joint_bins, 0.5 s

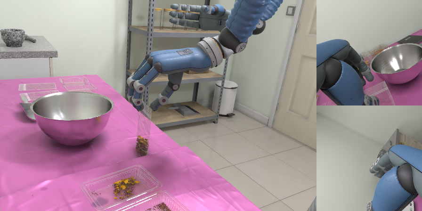R joints 142 37 -1 122 -42 64 85, 751 -324 437, 60 79 10, 80 -60 -7, 154, tips 26 -17 196, 37 167 199, 7 168 200, -22 168 194. L joints 128 -9 26 104 68 60 -22, 769 128 174, 38 10 -92, -72 -60 -36, 44, tips 27 -41 198, 37 -110 199, 7 -111 199, -22 -111 194. Torso joints 224. Camera 527 892 466, 24 -90 -36, -96 -28 8

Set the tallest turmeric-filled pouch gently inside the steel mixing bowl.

128 128 128 128 128 128 128 255 128 128 128 128 128 128 128 128 128 128 128 128 121 127 125 125 124 128 133 72 128 130 129 128 127 128 128 129 128 128 128 128 128
